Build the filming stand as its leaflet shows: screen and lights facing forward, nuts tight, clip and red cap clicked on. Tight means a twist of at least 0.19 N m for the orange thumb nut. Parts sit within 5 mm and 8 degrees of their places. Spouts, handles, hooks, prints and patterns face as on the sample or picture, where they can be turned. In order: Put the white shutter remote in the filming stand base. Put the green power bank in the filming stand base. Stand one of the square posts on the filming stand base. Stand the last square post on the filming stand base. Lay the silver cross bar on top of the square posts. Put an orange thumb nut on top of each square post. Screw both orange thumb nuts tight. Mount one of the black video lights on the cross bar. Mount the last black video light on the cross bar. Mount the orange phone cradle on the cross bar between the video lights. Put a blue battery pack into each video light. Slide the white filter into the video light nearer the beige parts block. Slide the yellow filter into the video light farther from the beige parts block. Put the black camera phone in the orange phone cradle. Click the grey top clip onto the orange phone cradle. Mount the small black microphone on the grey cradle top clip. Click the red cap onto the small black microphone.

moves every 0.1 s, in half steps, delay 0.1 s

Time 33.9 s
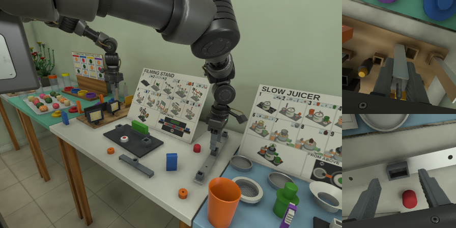C524 R543595398500600500450500413058e518492352 L409585522500600500554500584019e364481498

hold
hold
L500500500
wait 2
L500482500
L501462498
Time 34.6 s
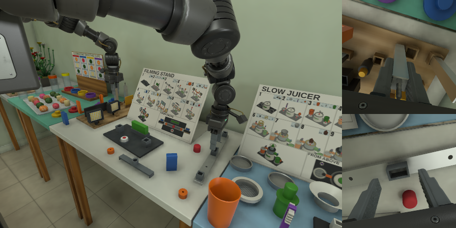C524 R543595398500600500450500413058e518492352 L409585522499600500554500584018e364481498

L502442496e488460503
L504432487e488452503
L518426462
L532428435
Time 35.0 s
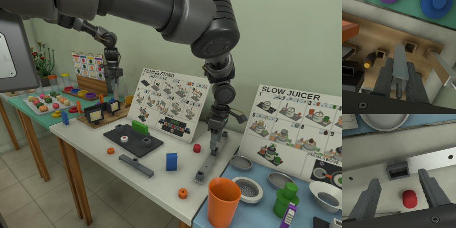C524 R543595398500600500450500413058e517492352 L410576521500600500554500584018e362474499

L544438415500502500500
L549450404
L554462399498504499500
L555470398e549480491
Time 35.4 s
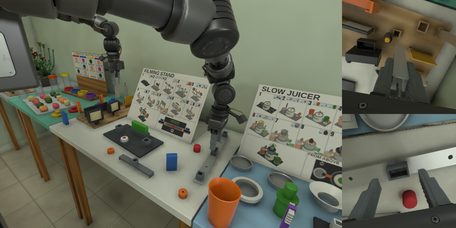C524 R543595398500600500450500413058e517492352 L417564507500600501555499584018e363468498

L555478396499504502500
L555482396499504502500
L558484395
L557488392498504499500
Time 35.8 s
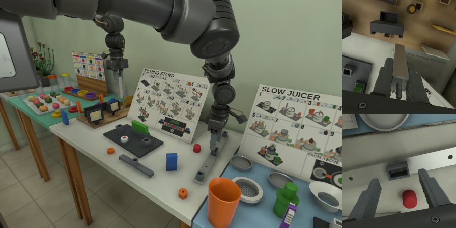C524 R543595398500600500450500413058e517492352 L428559487500600501557500582018e374464496

L559492393e586496471
L558496395500504500500e587494467
L560500396500504500500e594498459
L560502396500504500500e594506453
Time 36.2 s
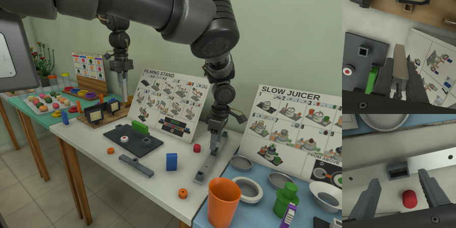C524 R543595398500600500450500413058e517492352 L439557466500600500558500581018e389464491

L560504396500504500500e592506449
L559506398500504500500e592494440
L559510398498504499500e592488429
L559514398500504500500e591496424
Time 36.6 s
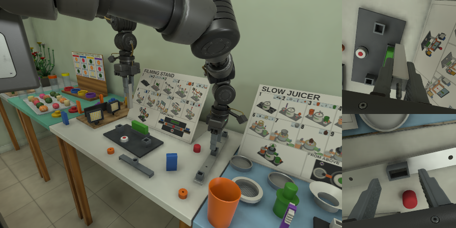C524 R543595398500600500450500413058e518492352 L450558446499600501561500580018e408464481

L561518398500504500500e585512421
L561524398e579528421
L561530403e571528419
L556536409499502497500
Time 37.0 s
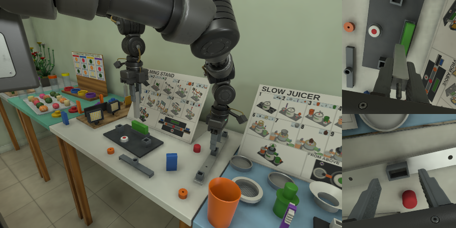C524 R543595398500600500450500413058e517492352 L462562426499600500563500578018e425466465

L546542424
L535544442500502500500
L519544465
L511534483
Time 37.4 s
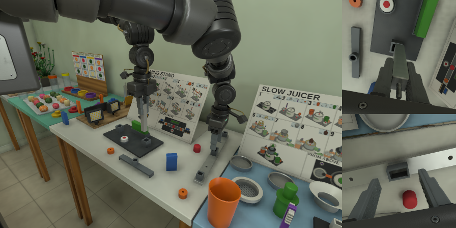C524 R544595398500600500450500413058e518492352 L471570411499600500563500577018e435473451

L502520496
hold
hold
hold
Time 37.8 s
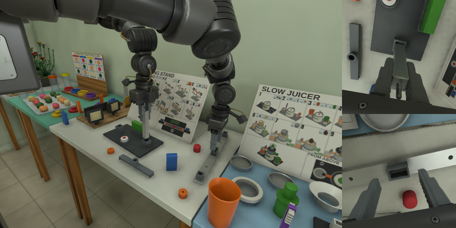C524 R543595398500600500450500413058e518492352 L472575409499600500564500577018e437477448

hold
L500504500
L500510500
L500514500
L500514500
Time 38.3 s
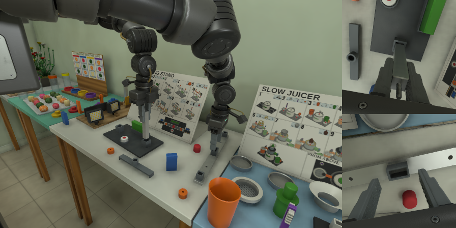C524 R543595398500600500450500413058e518492352 L472576409499600500564500577018e437477448

L500514500
L500516500
L500522500
L498528499
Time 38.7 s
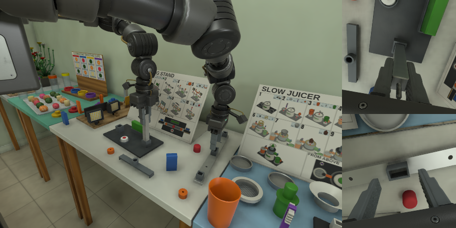C524 R543595398500600500450500413058e518492352 L473579409499600500564500577018e437480448

L498530499
L498526499
L500516500
hold
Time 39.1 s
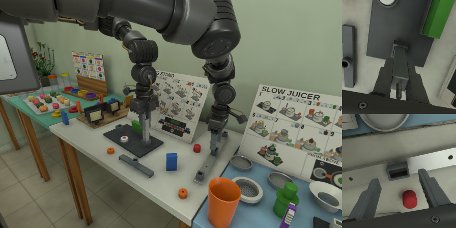C524 R543595398500600500450500413058e518492352 L473584409500600500564500577018e437484447

hold
hold
L500500500500500500514
hold
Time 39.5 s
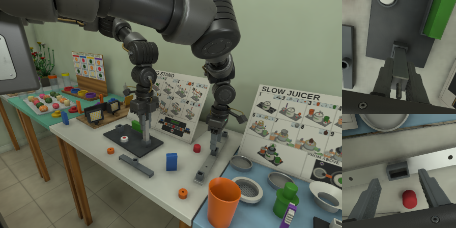C524 R543595398500600500450500413058e518492352 L473585409499600500564500577018e437484447

hold
L498500499
L498490499
L498470499
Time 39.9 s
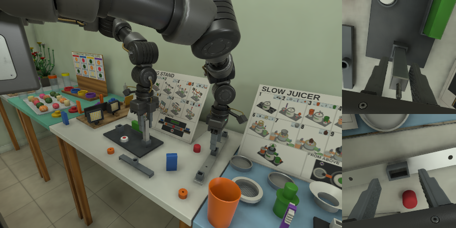C524 R543595398500600500450500413058e518492352 L473585409499600500564500577032e437484447

L500446500e496456509
L500430500e498444508
L496422507e494438517
L492420521500496500500e484440528
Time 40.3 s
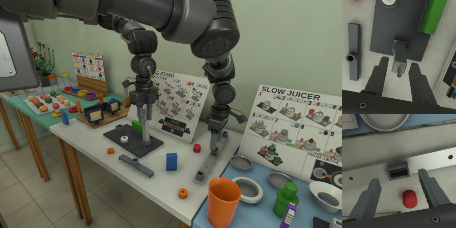C524 R543595398500600500450500413058e517492352 L473574409500600500564500577032e437478448

L482424547500488500500
L470432575500480500500
L460448596500474500500
L457462606500468500500
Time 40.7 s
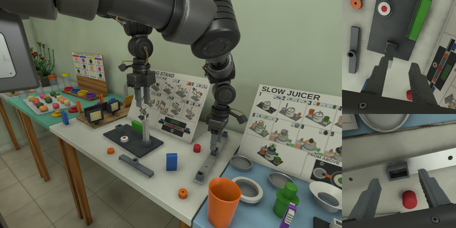C524 R543595398500600500450500413058e517492352 L469560419500600500556500583032e431467457

L455470610500464500503e428478578
L455476610500460500500e424476574
L456480608500460500504e424472565
L458486604499458502500e428480556
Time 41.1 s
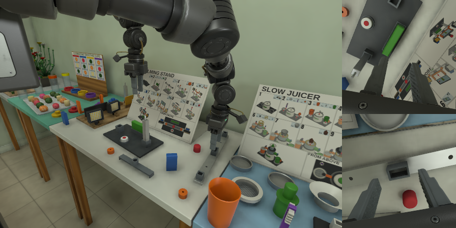C524 R543595398500600500450500413058e517492352 L460554440501600500535500594036e418462472

L459486602500458500500e432490549
L460490601500458500500e431494546
L461492597500460500504
L462494595500460500500
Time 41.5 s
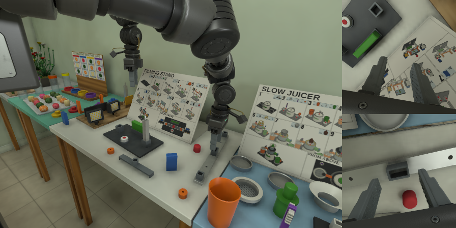C524 R543595398500600500450500413058e517492352 L452552460500600500507500600040e403459483

L461496594502458501500
L461498594502458501500
L461500594500458500500
L461500597500458500500
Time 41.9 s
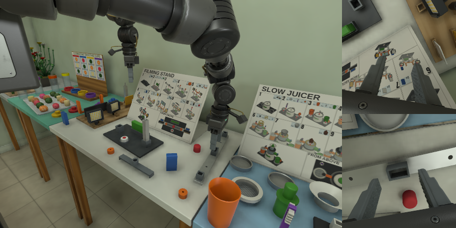C524 R543595398500600500450500413058e518492352 L445552478500600500480500598040e391460490

L461502599500458500500e451502518
L460504601500458500500
L459506602500458500500
L457510606500460500500
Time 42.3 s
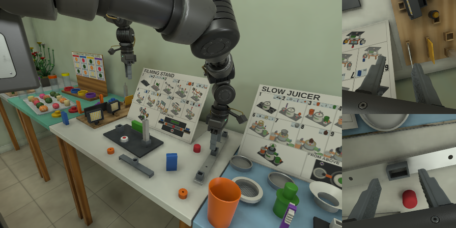C524 R543595398500600500450500413058e518492352 L438552498500600499453501588040e382461494

L455514610502462501500
L455518610503462499500
L456524608502464501500e496518503
L457530606500468500500
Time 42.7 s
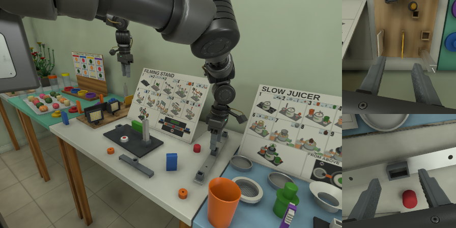C524 R543595398500600500450500413058e518492352 L429555518500600500432500573040e377465496

L464536596500476500500
L471544577503484499500
L482546551503492499500
L489542528
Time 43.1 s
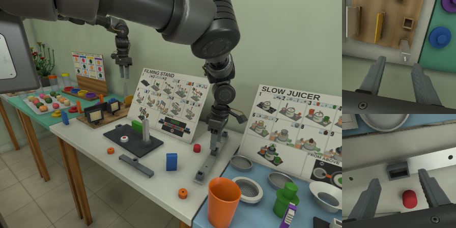C524 R543595398500600500450500413058e518492352 L422562536500600500421500562040e380471495

L497528512
L499514502
hold
hold
